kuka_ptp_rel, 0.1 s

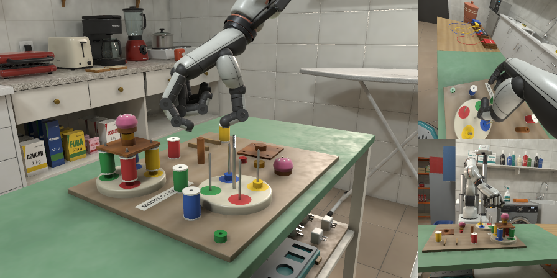R joints 2 2 109 23 72 -86, 534 141 158, -18 17 -97, 65 76 1, 28, tips 24 32 154, 23 101 156, 9 62 105, -14 58 92, -30 56 82. Torso joints 370. Camera 157 641 339, 57 -76 -30, -81 -59 -2

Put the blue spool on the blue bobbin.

PTP_REL {A1 -1.07, A2 2.65, A3 -0.06, A4 1.84, A5 0.25, A6 -0.63}
